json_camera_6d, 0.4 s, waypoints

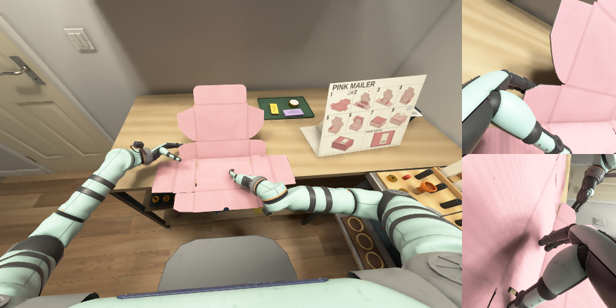R 53 88 623, 13 -13 98, -97 -23 10, 81, tips 12 -11 103, 18 87 105, 3 89 105. L -202 -6 632, 96 22 20, 5 56 -83, 81, tips 13 11 103, 17 -89 104, 4 -90 105. Base. Head -4 49. Camera 566, 1 -59 -80
{"right": {"position": [0.053, 0.088, 0.623], "rotation": [-0.211, 0.965, 0.156, -0.969, -0.228, 0.099], "gripper": 0.081, "thumb": [0.012, -0.011, 0.103], "index": [0.018, 0.087, 0.105], "middle": [0.003, 0.089, 0.105]}, "left": {"position": [-0.202, -0.006, 0.632], "rotation": [0.292, -0.803, -0.520, 0.050, 0.556, -0.830], "gripper": 0.081, "thumb": [0.013, 0.011, 0.103], "index": [0.017, -0.089, 0.104], "middle": [0.004, -0.090, 0.105]}, "base": [0.000, 0.000, 0.000], "head": [-0.062, 0.862]}

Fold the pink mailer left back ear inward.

{"right": {"position": [0.055, 0.092, 0.631], "rotation": [-0.212, 0.966, 0.148, -0.968, -0.228, 0.107], "gripper": 0.072, "thumb": [0.024, -0.002, 0.105], "index": [0.022, 0.073, 0.108], "middle": [0.003, 0.089, 0.106]}, "left": {"position": [-0.205, -0.008, 0.628], "rotation": [0.292, -0.889, -0.352, 0.065, 0.386, -0.920], "gripper": 0.081, "thumb": [0.013, 0.010, 0.103], "index": [0.018, -0.089, 0.104], "middle": [0.004, -0.089, 0.106]}, "base": [0.000, 0.000, 0.000], "head": [-0.060, 0.862]}
